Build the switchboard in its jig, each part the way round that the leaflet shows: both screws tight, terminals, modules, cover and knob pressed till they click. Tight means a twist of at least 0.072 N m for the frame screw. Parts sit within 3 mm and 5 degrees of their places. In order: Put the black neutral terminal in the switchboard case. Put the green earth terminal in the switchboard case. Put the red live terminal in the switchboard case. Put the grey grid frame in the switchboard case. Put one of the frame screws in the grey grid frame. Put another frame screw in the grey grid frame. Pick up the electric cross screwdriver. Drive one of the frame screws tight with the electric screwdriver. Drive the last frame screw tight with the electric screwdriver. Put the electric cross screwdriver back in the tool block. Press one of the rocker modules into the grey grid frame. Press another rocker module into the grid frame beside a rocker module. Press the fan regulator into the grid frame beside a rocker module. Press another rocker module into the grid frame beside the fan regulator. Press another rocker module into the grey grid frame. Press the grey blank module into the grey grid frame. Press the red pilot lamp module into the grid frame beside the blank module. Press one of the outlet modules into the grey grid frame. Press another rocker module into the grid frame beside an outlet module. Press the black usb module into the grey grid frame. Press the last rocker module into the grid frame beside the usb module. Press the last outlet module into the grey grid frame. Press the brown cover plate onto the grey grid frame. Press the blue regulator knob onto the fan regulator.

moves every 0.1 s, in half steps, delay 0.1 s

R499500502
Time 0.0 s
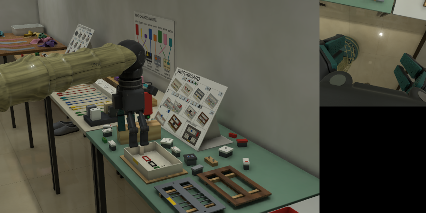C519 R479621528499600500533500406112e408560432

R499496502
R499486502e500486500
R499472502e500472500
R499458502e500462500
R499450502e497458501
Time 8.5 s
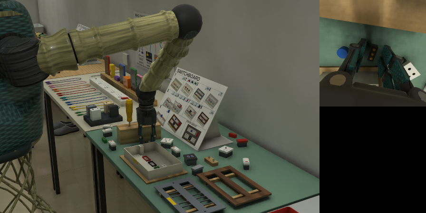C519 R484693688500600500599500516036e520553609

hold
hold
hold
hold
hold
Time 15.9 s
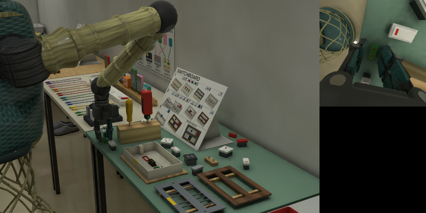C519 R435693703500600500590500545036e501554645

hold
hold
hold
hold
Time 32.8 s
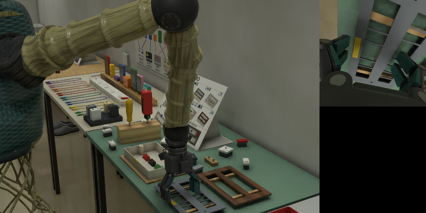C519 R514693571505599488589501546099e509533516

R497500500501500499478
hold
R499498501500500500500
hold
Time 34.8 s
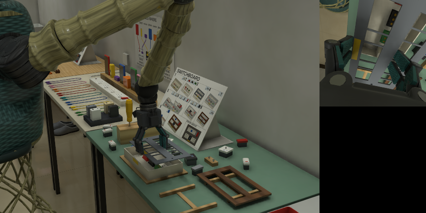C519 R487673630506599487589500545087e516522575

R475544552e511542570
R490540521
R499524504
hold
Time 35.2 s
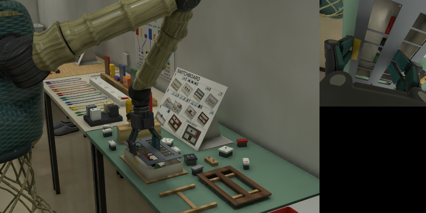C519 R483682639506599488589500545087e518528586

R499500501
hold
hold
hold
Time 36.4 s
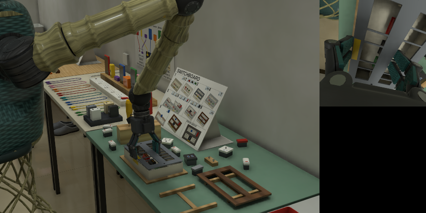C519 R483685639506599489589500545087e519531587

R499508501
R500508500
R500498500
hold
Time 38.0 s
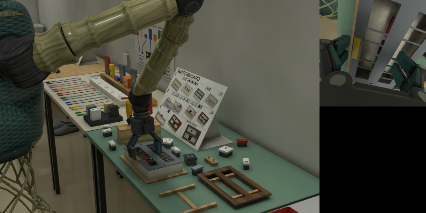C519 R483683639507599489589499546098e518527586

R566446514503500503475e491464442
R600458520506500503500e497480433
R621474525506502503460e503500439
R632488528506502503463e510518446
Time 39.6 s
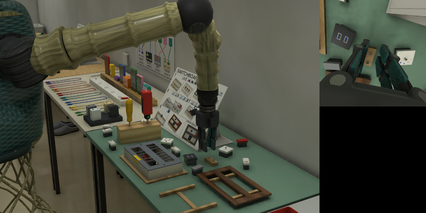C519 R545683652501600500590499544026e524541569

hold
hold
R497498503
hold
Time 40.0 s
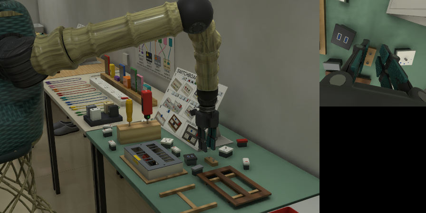C519 R545683652501600500590499544026e524541569

hold
hold
R499522499
R499540499500498503500
R499540499e507530507
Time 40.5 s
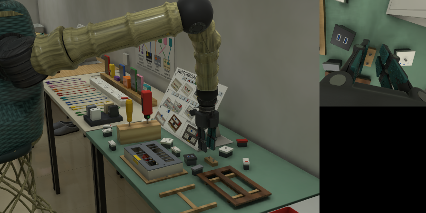C519 R544686652500600500589500545026e524544570

R500526500500500500474e504518504
R499512499
R499502501
hold
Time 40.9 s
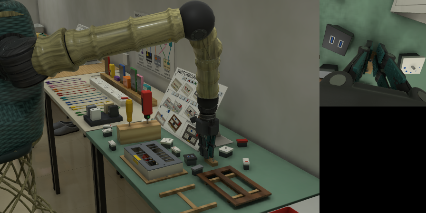C519 R545691652500600500589500545008e525547571

hold
hold
hold
hold
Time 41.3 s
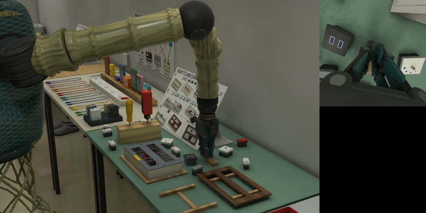C519 R545691652500600500589500545008e525547571

R499480501
R497460500
R487434493e489458466
R472420482e485450453
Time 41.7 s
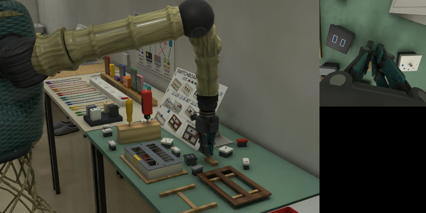C519 R544686651500600500589500545008e524542568

R444422465e480442442
R416438447e477442436
R398460434e477450436
R391476430e479460440
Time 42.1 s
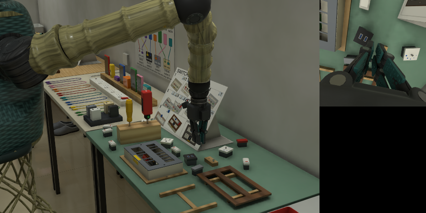C519 R531671643500600501589499545008e519529554

R390490428e480472447
R390500431e484482454
R405516442e494498470
R426528455e502510487
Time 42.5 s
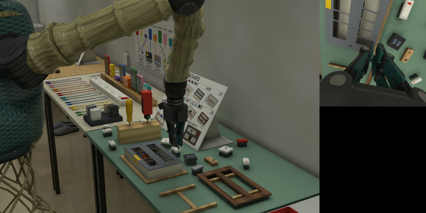C519 R507669628500600501589499545008e516525544

R457538472
R482536490
R494524497
hold
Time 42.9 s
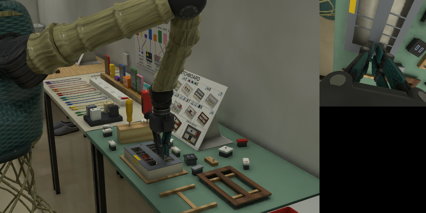C519 R499676623500600500589500545008e517528546

hold
hold
R499500501
R499504501
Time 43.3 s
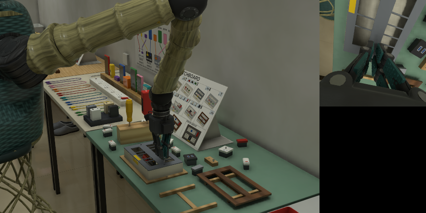C519 R499677623500600500589500545008e517529546

R497508500
R499508499
R500508500
R499508501
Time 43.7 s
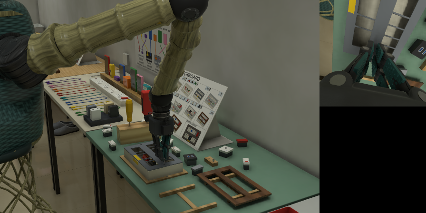C519 R499678623500600500589500545008e518530547

R499508501
R500508500
R500508500
R500508500
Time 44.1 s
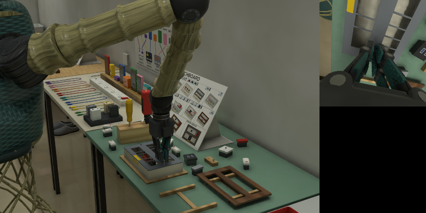C519 R499680623500600500589500545008e518531548

R499508501
R499510501e504512499
R499508501
R500504500
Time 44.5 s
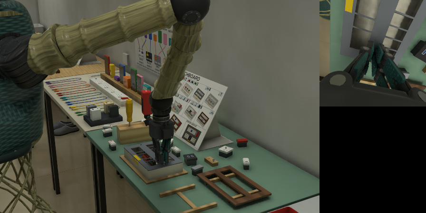C519 R499683623500600500589500545008e519533549

hold
R499498501
hold
hold
hold
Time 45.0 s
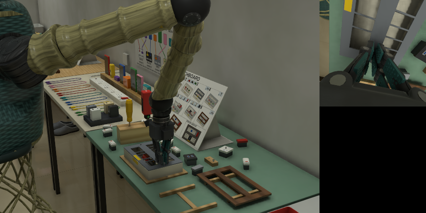C519 R499683623500600500589500545008e519533549

hold
R500498500500500500512
hold
hold
hold
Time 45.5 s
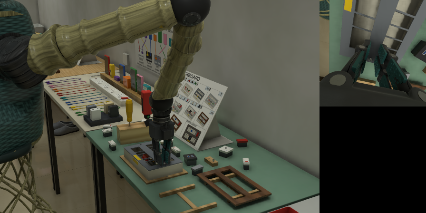C519 R499682623500600500589500545020e519533548

hold
R499486501
R501468501
R521458510
R545458521500500500506e489476491
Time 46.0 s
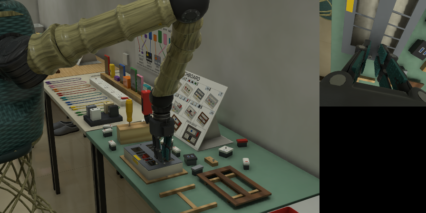C519 R501677624500600500589500545020e517529546

R574468534e494486503
R598480544e503502514
R611490552e509514524
R612498553e514522531
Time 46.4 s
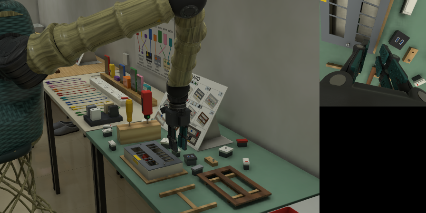C519 R521672632499600500589501545026e518528549

R609508550e518530539
R605516549500500497500e519538543
R590530541e519542543
R569544531e518544541
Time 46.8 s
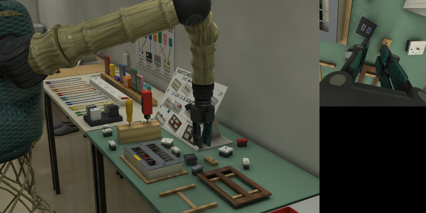C519 R543676642499600500589501545026e522536558

R538544516
R511538506
R500522500
R497508500
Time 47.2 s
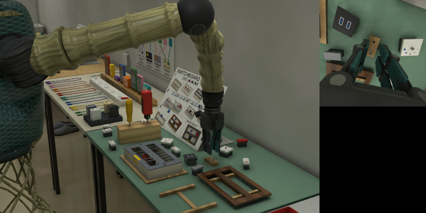C519 R548684645500600500589501545026e524542563

hold
hold
R499518501
R499536501
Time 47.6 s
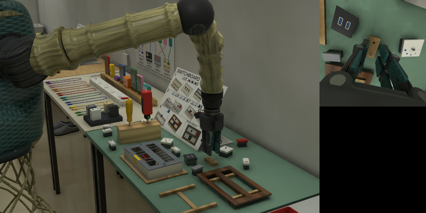C519 R548685645500600500589500545026e524542564

R497538500
R499526501500500500474e504518504
R500510500
R499502499
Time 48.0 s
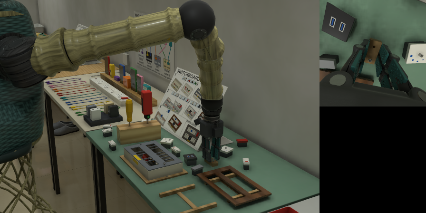C519 R548691645500600500589500545014e525546566

hold
hold
hold
hold
hold
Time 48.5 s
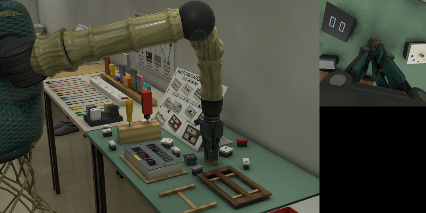C519 R548691645500600500589500545008e525546566

hold
R499482501
R497462503
R487438504
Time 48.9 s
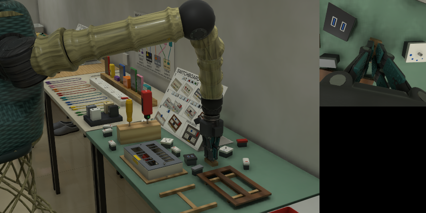C519 R548687645500600500589500545008e524544564

R473424509e486454477
R442424520e483446488
R412436529e483446508
R393454539e484448527
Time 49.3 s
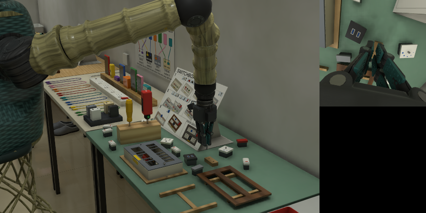C519 R537672648501600500589499545008e521532562

R383468543e485456542
R379480541e486464555
R379488541e486468563
R379494541e486472572
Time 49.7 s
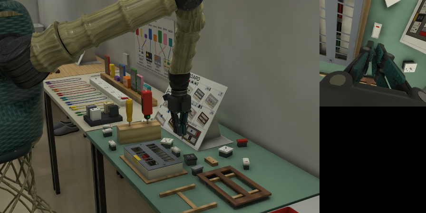C519 R511667657501600500589499545008e517523574

R379498541e483478580
R379506541e483484586
R383514540e481494590
R402526533e486506586
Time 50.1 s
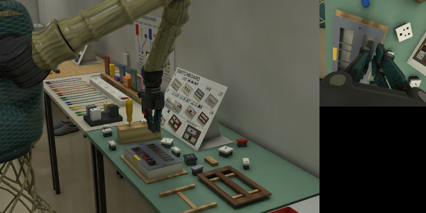C519 R486668666501600500589500545008e513519593

R425536525e489518578
R459540515e496524554
R483536505e504526527
R497520500e506514506
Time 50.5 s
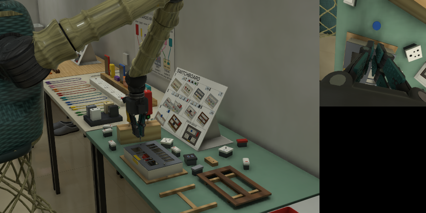C519 R475676670500600499589500545008e512524606

hold
hold
hold
hold
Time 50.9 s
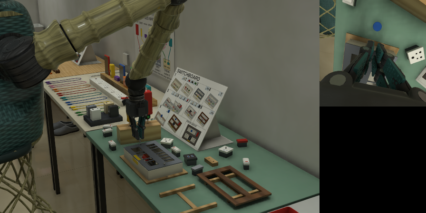C519 R475677670500600500589500545008e512524606

R503502503
R504504504
R503508503
R501510501
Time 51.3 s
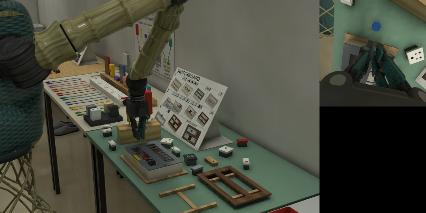C519 R476678671500600500589500545008e512525607

R500510500
R497508500
R497508500
R500510500
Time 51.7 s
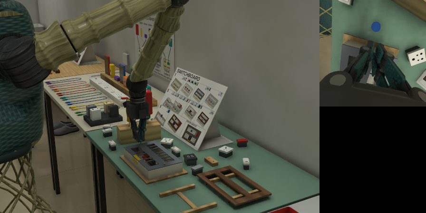C519 R476680671500600500589500545008e512526608

R500510500
R500510500
R500508500
R499508501
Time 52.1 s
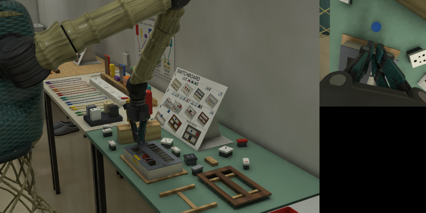C519 R476682670500600500589500545008e512528609

hold
hold
hold
R499498501500500500512
hold
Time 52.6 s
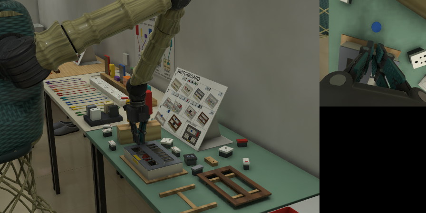C519 R476683670500600500589500545008e512528610

hold
hold
R500496500
R500482500
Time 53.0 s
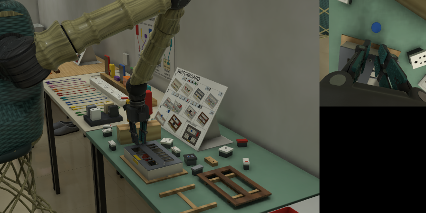C519 R475683671500600500589500545020e512528610

R500460500e499474473
R500430503500502500503e495454457
R501404507500504500521e487440452
R504388518500506500500e481434452
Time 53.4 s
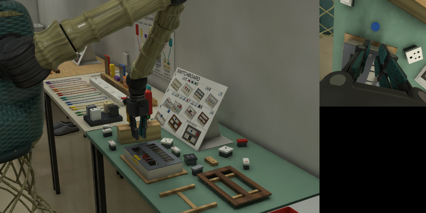C519 R476671671500600500590500544028e511519602

R504382533500508500521e478438454
R506386550499510501500e478448471
R511394567499510501511e479462490
R517412587500510500500e481476515
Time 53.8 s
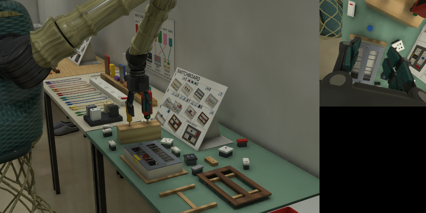C519 R477646679500600500592500538062e506507595

R518430602500508500500e484492541
R519446609499508501500e486502555
R519462606500508500500e486510563
R515482591e489514558
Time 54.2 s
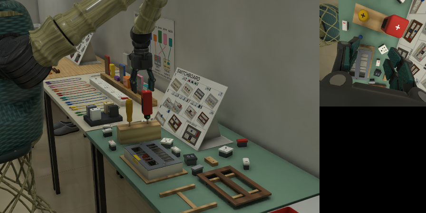C519 R481632701500600500595501532064e502507606

R510500568501504499500e492518552
R506516538
R503526514
R500520503
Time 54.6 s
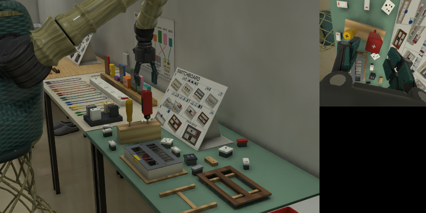C519 R483633713500600500595500530064e502511614

hold
R500500500500500500500
hold
R500504500
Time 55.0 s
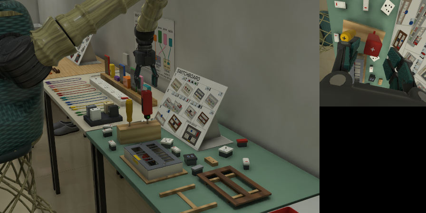C519 R484634714500600500595500530064e502511615

R500520500500498500500
R499538501
R499556501500498500500e508532520
R499566501e511538523
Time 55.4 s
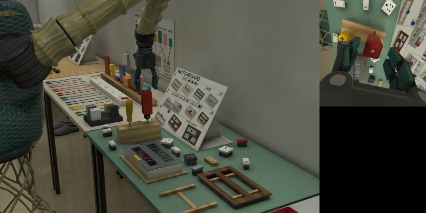C519 R484640714500600500595500531064e502515618

R500564500
R500552500
R499534499
R497518500500500500467
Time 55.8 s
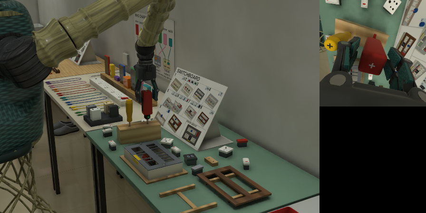C519 R484653714500600500595500531064e504521622

hold
hold
R500500500
hold
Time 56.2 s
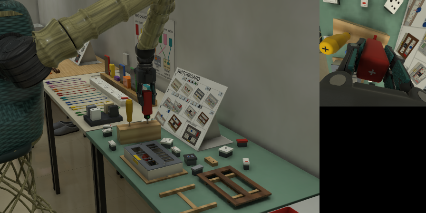C519 R484654714500600499595500531041e504521623

hold
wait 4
R501478499
R501452499e498476477
R500420500e496464467
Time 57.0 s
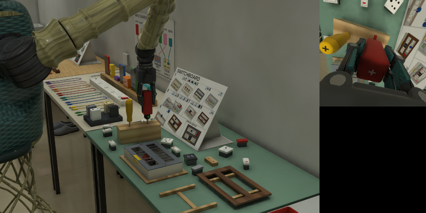C519 R484652714499600500595501531042e504519620

R499404499e491454464
R499410487e492454457
R496434470
R496468435
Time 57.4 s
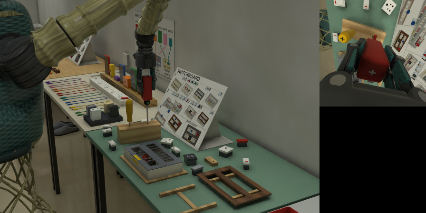C519 R483634712500600500595500531042e502510611

R495496399e512474420
R495516377e517482408
R496526368e517488406
R501530366e516492401
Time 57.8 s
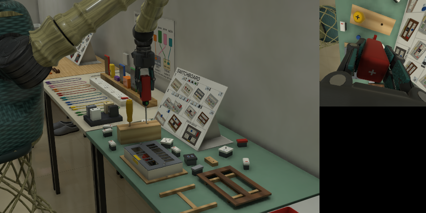C519 R483634689500600500595500531042e505505593

R508526367e513496396
R520518367e511500384
R531510368e508504370
R539500368e501510357
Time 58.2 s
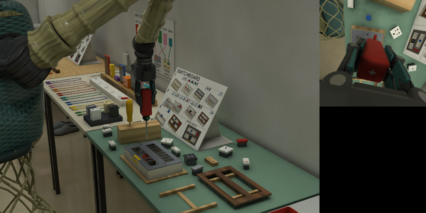C519 R485639660500600500595500531042e508505567

R545492371e493514349
R549486375e482520343
R550482385e475526347
R544482405e471526372
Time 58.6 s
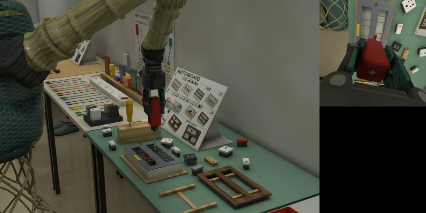C519 R495638633499600501595501531042e504510532

R535488427e475522408
R522498457e487516449
R510508482
hold
